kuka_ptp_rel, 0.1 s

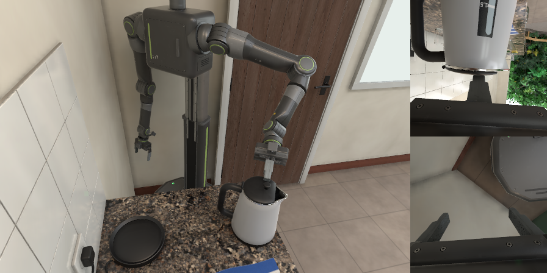R joints -11 5 21 -3 -4 4, 85 -310 599, 11 -9 -99, 5 100 -8, 110. L joints -41 69 103 -66 -25 139, 373 610 1126, 92 27 -28, -28 96 0, 0. Torso joints 940. Camera 994 743 1688, -70 -43 -57, -54 84 4

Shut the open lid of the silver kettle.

R: PTP_REL {A1 -0.03, A2 0.01, A3 0.06, A4 0.35, A5 -0.02, A6 -0.34}
L: PTP_REL {A1 -0.05, A2 0.07, A3 0.08, A4 0.06, A5 -0.08, A6 -0.03}
L: GRIP(0.1)
